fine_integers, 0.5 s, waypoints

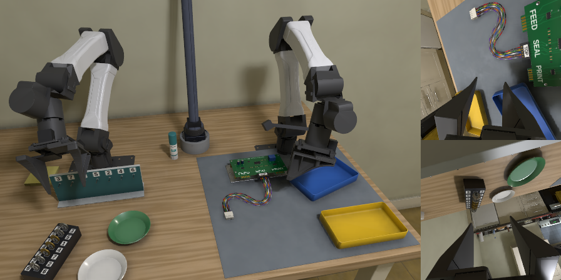R 300 -322 133, 75 14 -65, -11 99 9, 75. L 273 232 85, 35 -24 -91, -84 35 -42, 54. Camera 884 -56 650, -81 10 -58, 13 99 0
30041,-32154,13334,-740,22819,1572,7500,27260,23209,8506,-15919,24434,-5996,5400

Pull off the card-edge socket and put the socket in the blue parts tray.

30041,-32154,13333,-740,22819,1572,7500,24011,20445,8317,-8913,27277,-2425,5400
